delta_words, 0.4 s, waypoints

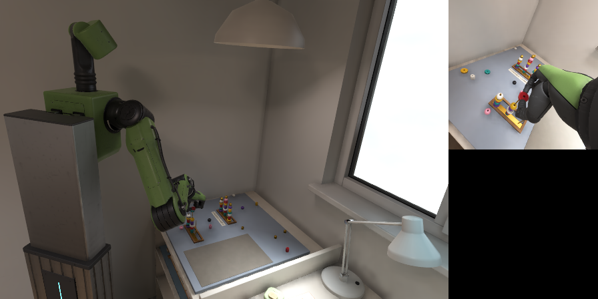R -99 711 1117, -10 99 12, 73 -1 68, 9, tips 18 30 107, 18 62 108, 6 44 66, -11 41 59. Base. Camera 1624, 2 33 94, 100 -7 0

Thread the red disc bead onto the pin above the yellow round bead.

R left 3 down 28 away 3 tipleft 1 close 9t500502499i501495498m500499501r500500500
